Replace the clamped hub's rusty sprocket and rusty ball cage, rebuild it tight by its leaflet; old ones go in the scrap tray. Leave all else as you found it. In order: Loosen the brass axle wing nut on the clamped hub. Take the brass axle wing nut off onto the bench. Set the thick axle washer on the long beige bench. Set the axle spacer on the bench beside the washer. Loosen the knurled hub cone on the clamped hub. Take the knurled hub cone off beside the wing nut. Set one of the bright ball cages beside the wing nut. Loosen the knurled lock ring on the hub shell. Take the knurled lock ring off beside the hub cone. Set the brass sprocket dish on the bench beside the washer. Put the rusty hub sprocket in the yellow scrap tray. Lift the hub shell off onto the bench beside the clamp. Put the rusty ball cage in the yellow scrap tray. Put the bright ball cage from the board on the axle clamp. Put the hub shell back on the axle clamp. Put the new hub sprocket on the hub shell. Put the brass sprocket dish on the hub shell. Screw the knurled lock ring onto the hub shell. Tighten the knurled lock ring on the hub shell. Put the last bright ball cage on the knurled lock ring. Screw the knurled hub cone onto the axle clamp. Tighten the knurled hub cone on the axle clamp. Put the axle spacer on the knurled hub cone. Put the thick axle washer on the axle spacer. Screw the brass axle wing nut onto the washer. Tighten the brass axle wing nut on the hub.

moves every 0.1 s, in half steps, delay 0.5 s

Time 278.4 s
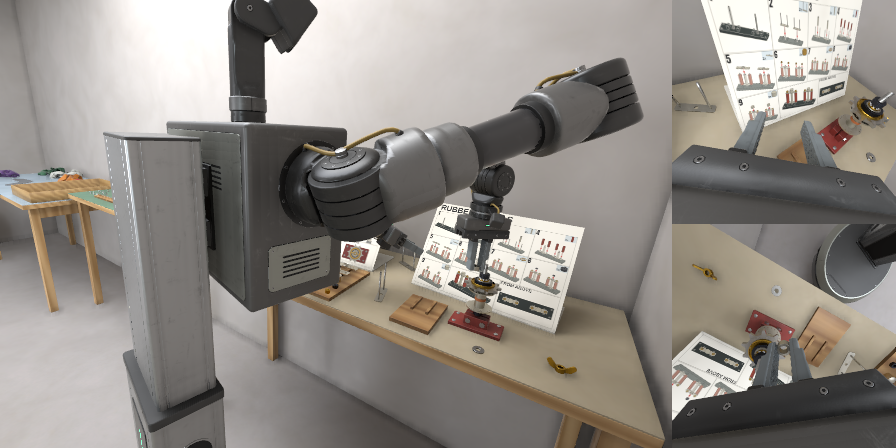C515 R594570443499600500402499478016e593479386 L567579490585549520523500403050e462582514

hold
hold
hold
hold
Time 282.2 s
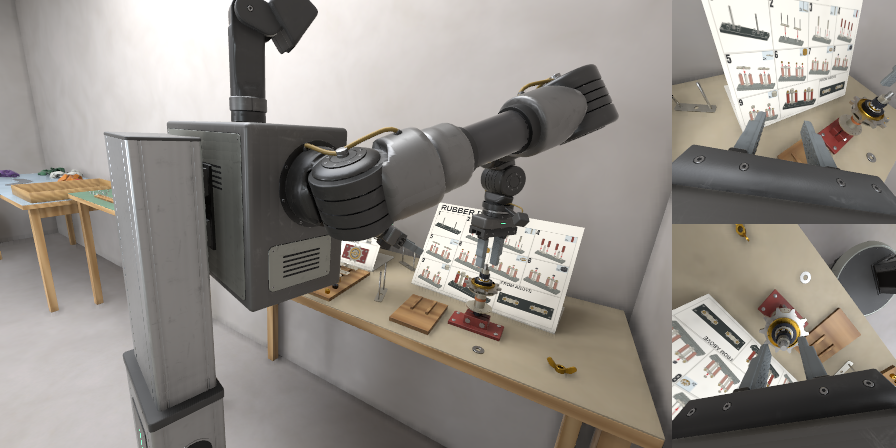C515 R601572448500600500408500461038e593482390 L567579490585549519522500403050e462582514

R480594446500540502500
R485592463500536500500
R490584475500532500500e510556495
R497570488500526500500e506544504
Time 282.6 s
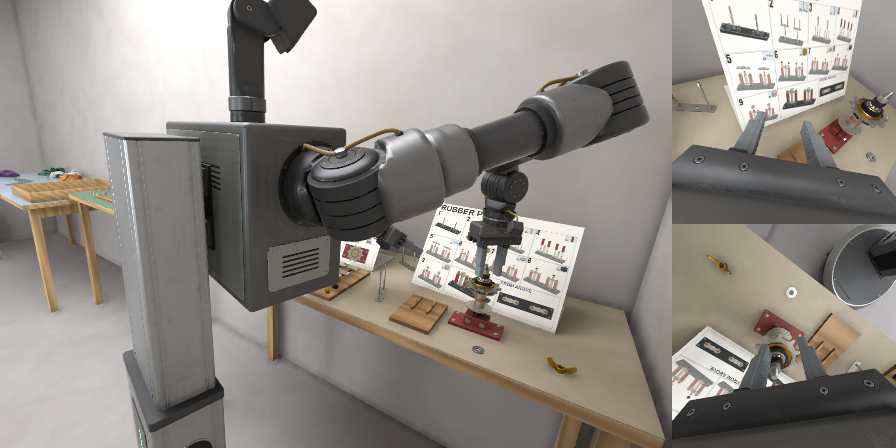C515 R596580434500600500401500487038e599488376 L567579490585549519522500403050e462582514

R498554494500520500500
R498532500500512500500
hold
hold
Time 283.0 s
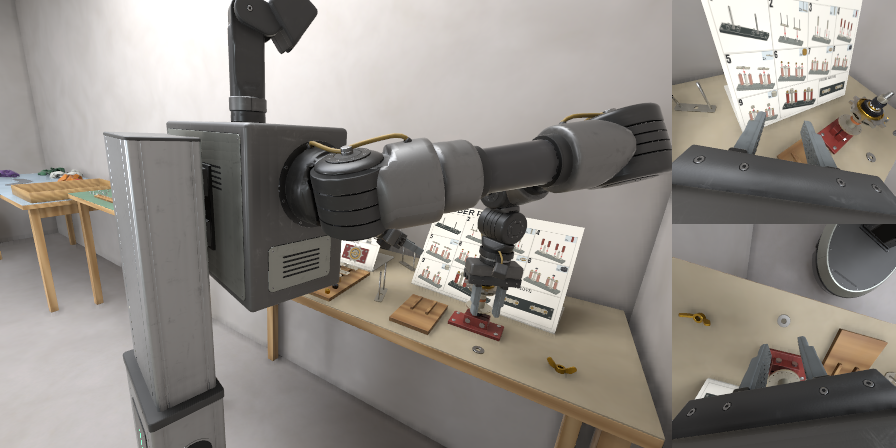C515 R593597424500600500401500512038e602499372 L567579490585549519522500403050e462582514

hold
hold
hold
hold
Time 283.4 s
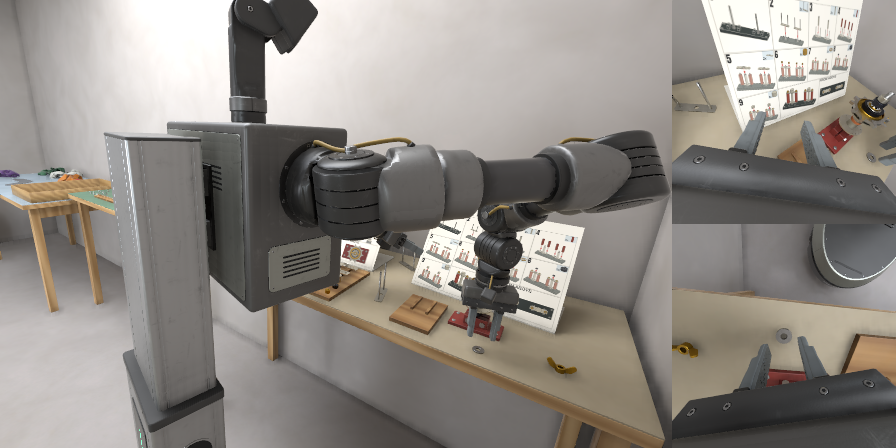C515 R592609423500600500404500527038e603506373 L567579490585549520523500403050e462583514

R502518500
R502536500
R500546500
R500540500
R498526500
hold
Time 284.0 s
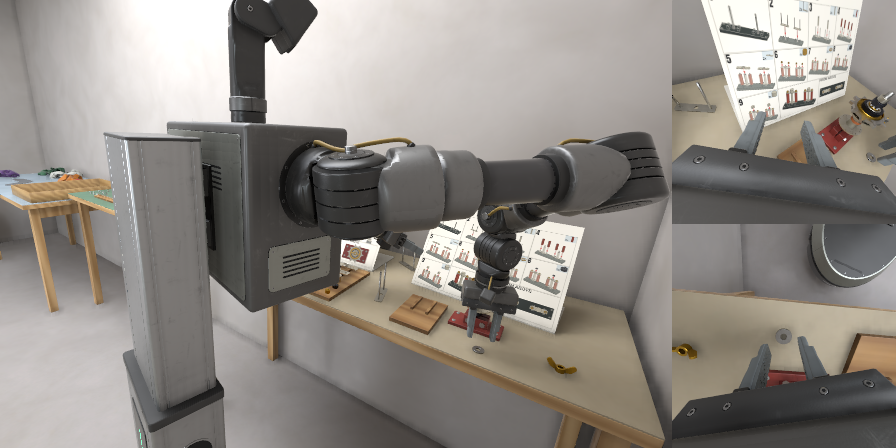C515 R592610423500600500404500527038e603507373 L567579490585549519522500403050e462583514

hold
R500500500500500500477
hold
hold
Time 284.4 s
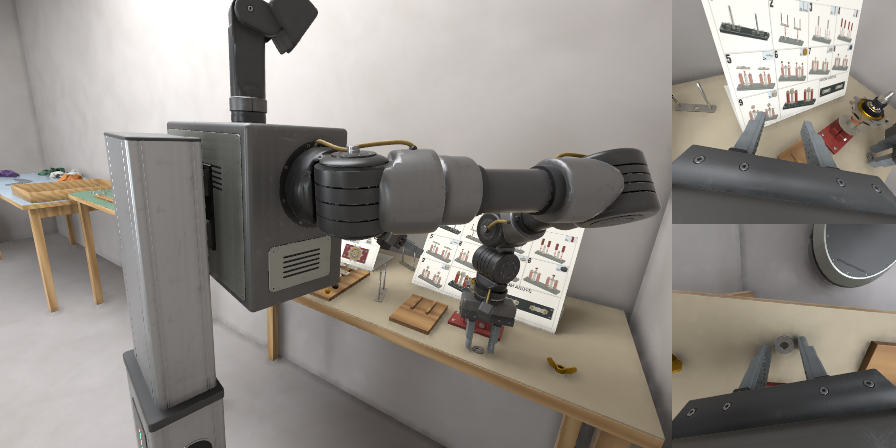C515 R593617423499600500404500527038e603512374 L567579490585549520523500403050e462583514

hold
hold
hold
hold
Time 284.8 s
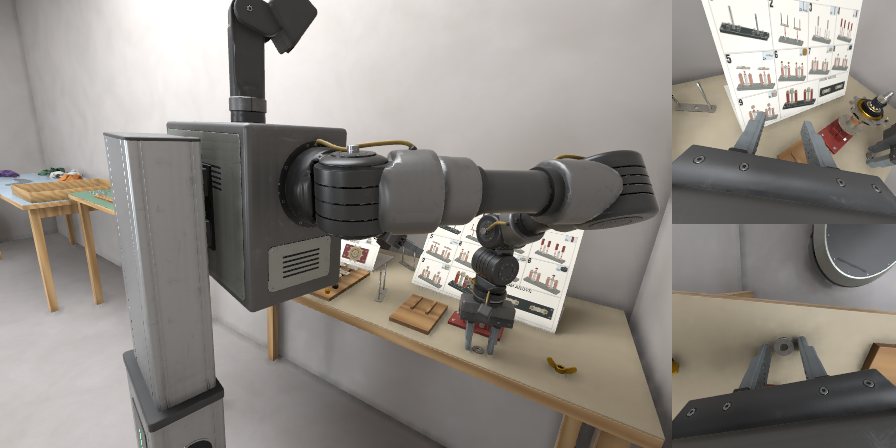C515 R592618423500600500404500527036e603513374 L567579490585549519522500403050e462583514

hold
R500478500
R500452500e498466494
R500428500e497446490
R498416500
R498412498
R500412500500498500500
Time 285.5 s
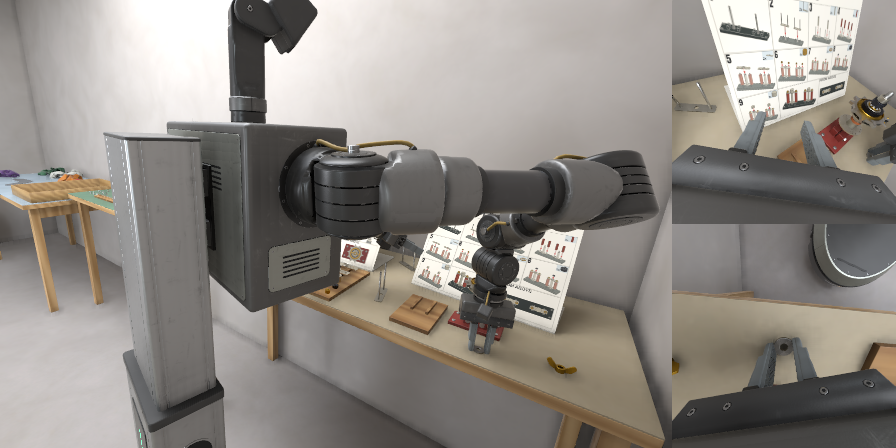C515 R593618423500600500404500527024e603513374 L567579490585549519523500403050e462583514

R503410508500492500500
R505408518500482500500e486438501
R513408539498460500500e480432526
R519416560498436500500
